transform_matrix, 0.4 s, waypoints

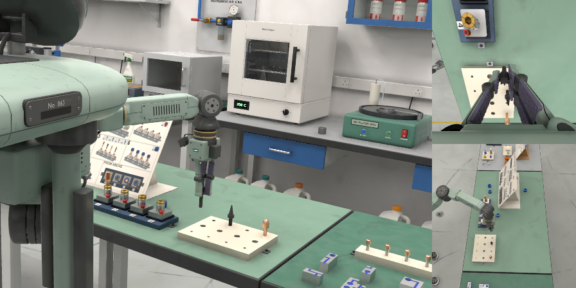R 819 -96 108, 0 0 -100, 97 -23 0, 16. Base. Camera -605 -614 584, 92 31 -22, 34 -94 7
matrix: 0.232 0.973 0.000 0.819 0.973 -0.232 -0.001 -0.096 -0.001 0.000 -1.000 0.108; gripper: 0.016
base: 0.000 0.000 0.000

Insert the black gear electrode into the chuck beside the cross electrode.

matrix: 0.232 0.973 -0.001 0.813 0.973 -0.232 -0.003 0.060 -0.003 -0.001 -1.000 0.143; gripper: 0.009
